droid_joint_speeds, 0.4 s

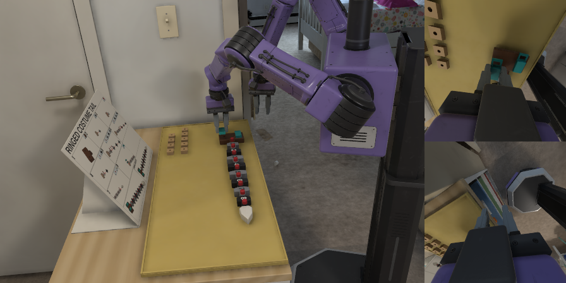R joints 158 -8 -6 136 32 -29 72, 360 -265 857, 0 1 -100, -100 -1 0, 31. L joints 119 -14 47 73 -22 -69 12, 480 -98 854, 0 0 -100, -93 -36 0, 22. Torso joints 686. Base. Camera 101 1125 1500, 28 -83 -48, -96 -28 -8

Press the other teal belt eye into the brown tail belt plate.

[-0.01, 0.00, 0.00, 0.00, 0.00, 0.00, 0.00, 0.66, 0.00, 0.01, 0.00, 0.01, 0.00, 0.00, 0.00, 0.91, 0.000, 0.000, 0.000, -0.093]
